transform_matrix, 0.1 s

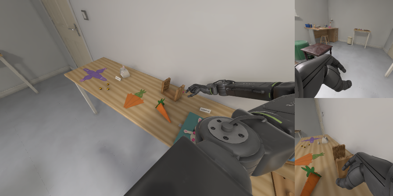R 312 -576 138, 38 56 -74, 83 -56 0, 15, tips 13 20 105, 12 58 105, 6 37 62, -8 34 56, -18 32 50. L 379 427 20, 56 -43 -71, -61 -79 -1, 14, tips 12 -20 105, 13 -58 105, 6 -37 62, -8 -34 55, -18 -33 50. Base. Head -40 46. Camera 112 -53 608, 53 -45 -72, -64 -77 0
right matrix: 0.417 0.828 0.376 0.312 0.612 -0.561 0.557 -0.576 0.673 -0.002 -0.740 0.138; gripper: 0.015; thumb: 0.013 0.020 0.105; index: 0.012 0.058 0.105; middle: 0.006 0.037 0.062; ring: -0.008 0.034 0.056; little: -0.018 0.032 0.050
left matrix: 0.559 -0.610 0.562 0.379 -0.436 -0.793 -0.426 0.427 0.706 -0.007 -0.709 0.020; gripper: 0.014; thumb: 0.012 -0.020 0.105; index: 0.013 -0.058 0.105; middle: 0.006 -0.037 0.062; ring: -0.008 -0.034 0.055; little: -0.018 -0.033 0.050
base: 0.000 0.000 0.000
head: -0.699 0.804

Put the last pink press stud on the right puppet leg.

right matrix: 0.487 0.750 0.448 0.326 0.549 -0.661 0.511 -0.644 0.679 -0.003 -0.734 0.107; thumb: 0.013 0.021 0.105; little: -0.018 0.033 0.050
left matrix: 0.559 -0.609 0.562 0.379 -0.436 -0.793 -0.426 0.427 0.705 -0.007 -0.709 0.020; thumb: 0.013 -0.020 0.105; index: 0.012 -0.057 0.105; middle: 0.005 -0.037 0.061; little: -0.017 -0.033 0.050
head: -0.698 0.804
